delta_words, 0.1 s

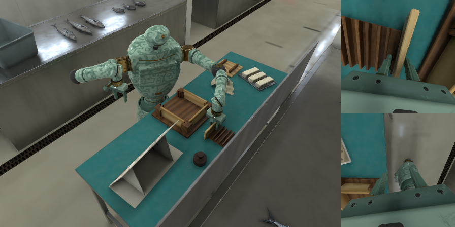R -309 961 1078, 0 100 0, -90 1 44, 60. L 275 1110 980, 1 100 -1, -75 1 66, 36. Base. Camera 1162, 0 71 70, 100 0 0

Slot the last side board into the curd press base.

R right 0 L near 1 close 36 B500500500
